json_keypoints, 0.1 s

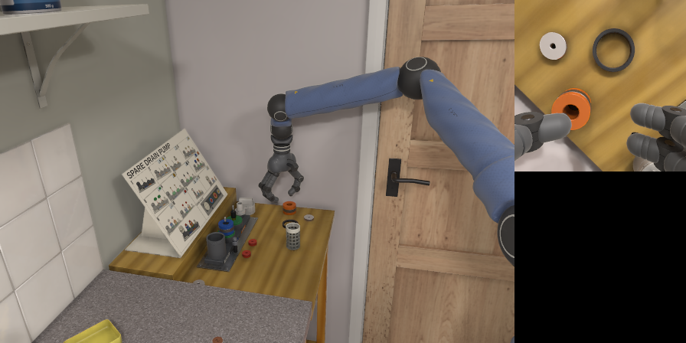R 445 -993 82, 1 1 -100, 93 37 1, 53, tips 0 -39 162, 15 37 164, -15 37 163. Base. Camera 701 365 795, -11 -91 -40, -99 14 -4
{"arm": {"points": [443.4, -993.8, 202.1, 410.7, -1006.8, 81.7, 478.3, -979.5, 82.5], "thumb": [0.0, -38.5, 162.4], "index": [15.2, 37.2, 163.8], "middle": [-15.2, 36.7, 163.4]}, "base": [0.0, 0.0, 0.000]}

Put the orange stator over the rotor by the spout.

{"arm": {"points": [419.1, -1010.6, 185.0, 383.5, -1017.5, 65.0, 455.0, -1002.9, 65.1], "thumb": [0.0, -38.6, 162.3], "index": [15.2, 36.4, 163.1]}}
